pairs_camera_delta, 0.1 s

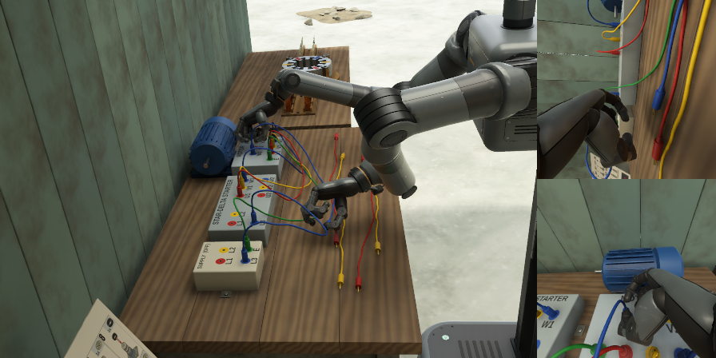R -50 -105 1763, -4 98 -20, -92 5 40, 4, tips 17 32 107, 25 61 109, 6 44 75, -13 40 67. L 117 114 1405, -34 90 -26, 93 27 -26, 10, tips 17 -28 107, 26 -65 109, 6 -44 75, -13 -40 66. Base. Camera 814, -10 -88 -47

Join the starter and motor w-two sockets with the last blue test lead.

R: position x=+0 y=+0 z=+0 grip=-1 thumb thumb_x=+0 thumb_y=+0 thumb_z=+1 index index_x=+0 index_y=+0 index_z=+0 middle middle_x=+0 middle_y=+0 middle_z=+0 ring ring_x=+0 ring_y=+0 ring_z=-1 | L: position x=+1 y=+6 z=+3 rotation rx=-0.1 ry=-0.4 rz=-0.2 grip=-1 thumb thumb_x=+0 thumb_y=+0 thumb_z=+1 index index_x=+0 index_y=-1 index_z=+0 middle middle_x=+0 middle_y=+0 middle_z=+0 ring ring_x=+0 ring_y=+0 ring_z=+0
